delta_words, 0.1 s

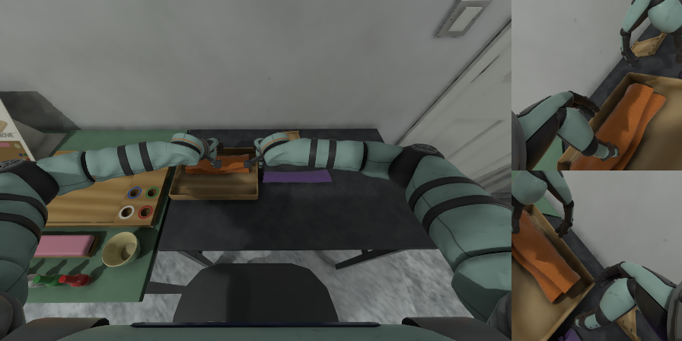R 9 524 415, -8 99 9, -20 -10 97, 60, tips 13 3 104, 18 76 105, 3 75 105. L -138 524 414, 7 99 9, -18 10 -98, 60, tips 13 -3 104, 18 -76 106, 3 -76 105. Base. Head 0 50. Camera 1385, 0 83 56, 100 0 0

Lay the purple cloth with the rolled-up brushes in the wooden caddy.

R right 37 down 2 near 9 tipnear 1 ccw 1 tipleft 1 close 1t500501500i500500500m500500500 L right 49 down 2 near 9 tipnear 1 cw 1 tipright 1 open 1t500500499i500500499m500500500 B500500500
